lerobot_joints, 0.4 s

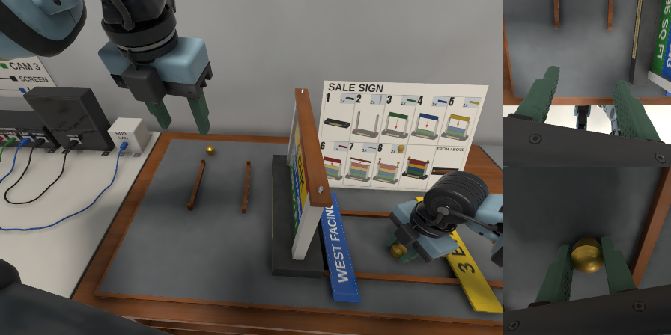R joints 98 46 -89 98 -105 80 -69, 507 -252 34, 0 0 -100, -85 -52 0, 30. L joints 135 47 -81 117 -79 100 -109, 447 198 353, 20 0 -98, -1 -100 0, 56. Torso joints 412. Base. Head 15 46. Camera 189 21 559, 67 18 -72, 26 -97 0
{"right_j1.pos": 97.7, "right_j2.pos": 46.5, "right_j3.pos": -89.2, "right_j4.pos": 97.7, "right_j5.pos": -104.5, "right_j6.pos": 79.5, "right_j7.pos": -69.1, "right_grip.pos": 27, "left_j1.pos": 135.1, "left_j2.pos": 46.8, "left_j3.pos": -80.7, "left_j4.pos": 116.7, "left_j5.pos": -78.8, "left_j6.pos": 100.5, "left_j7.pos": -109.0, "left_grip.pos": 51, "t1.pos": 412.0, "forward.pos": 0.0, "left.pos": 0.0, "turn_left.pos": 0.0, "pan.pos": 15.0, "tilt.pos": 46.0}

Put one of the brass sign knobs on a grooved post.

{"right_j1.pos": 101.1, "right_j2.pos": 47.7, "right_j3.pos": -87.1, "right_j4.pos": 100.5, "right_j5.pos": -101.6, "right_j6.pos": 83.9, "right_j7.pos": -68.4, "right_grip.pos": 0, "left_j1.pos": 135.1, "left_j2.pos": 46.8, "left_j3.pos": -80.8, "left_j4.pos": 116.6, "left_j5.pos": -78.8, "left_j6.pos": 100.5, "left_j7.pos": -109.0, "left_grip.pos": 51, "t1.pos": 412.0, "forward.pos": 0.0, "left.pos": -0.1, "turn_left.pos": 0.0, "pan.pos": 15.0, "tilt.pos": 46.0}
